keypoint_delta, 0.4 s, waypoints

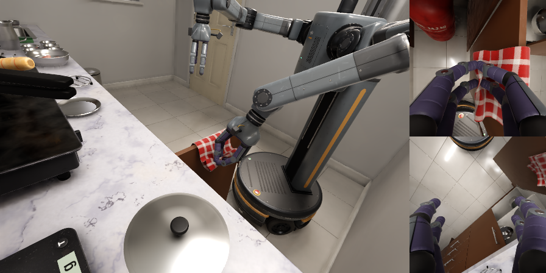R -2 246 952, 0 100 0, -5 0 -100, 151, tips 22 -87 176, 22 87 176, -22 87 176, -22 -87 176. L 115 455 534, -43 90 -7, -65 -26 72, 0, tips 22 4 176, 22 -8 177, -22 -6 176, -22 14 175. Camera 1210, 7 56 82, 99 -12 0

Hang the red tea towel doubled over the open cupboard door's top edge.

R500500500 L503500497464486538538514456t500533500i500467499m500463500r500529500
